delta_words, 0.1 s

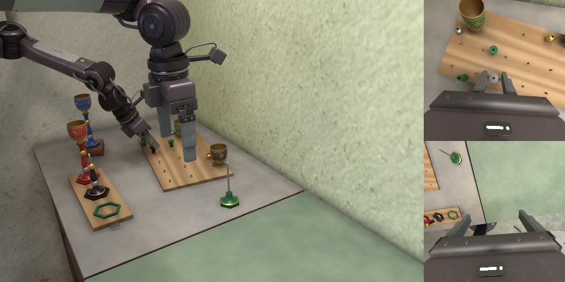R -81 295 652, 0 100 0, 43 0 -90, 110. L -227 539 1189, 44 86 27, 53 0 -85, 32. Base. Camera 1406, -3 42 91, 100 6 0

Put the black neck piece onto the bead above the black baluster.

R right 0 L down 6 away 1 B500500500
